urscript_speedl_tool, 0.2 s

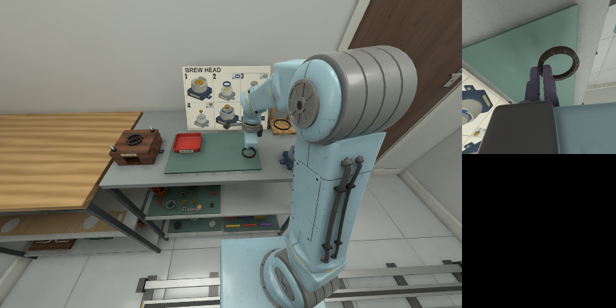R 73 440 458, -1 100 0, -3 0 -100, 6. Base. Camera 516, 0 73 68, 100 0 0

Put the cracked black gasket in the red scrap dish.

speedl(in_tool([-0.212, -0.054, -0.016, -0.01, 0.01, -0.73]), a=5)
rq_move(254)
set_base([0.000, 0.000, 0.00])
